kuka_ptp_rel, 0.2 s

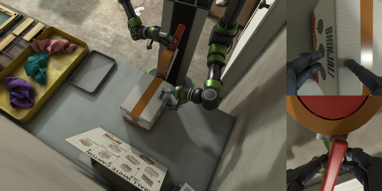R joints -48 -49 110 -17 68 -137, 145 13 264, 12 99 -2, -34 3 -94, 17, tips 0 -17 145, 12 21 147, -12 13 145. L joints 4 -8 103 73 -101 76, 420 62 147, 13 -56 -82, -29 -81 51, 44, tips 0 31 145, 12 -30 147, -12 -30 147. Torso joints 754. Base. Camera 838 112 1062, -40 -16 -90, -36 93 -1

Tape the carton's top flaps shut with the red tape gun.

R: PTP_REL {A1 12.95, A2 -1.58, A3 4.73, A4 -9.76, A5 -0.80, A6 16.50}
R: GRIP(2.2)
L: PTP_REL {A1 0.58, A2 0.07, A3 1.33, A4 0.29, A5 -0.98, A6 1.16}
L: GRIP(26.9)
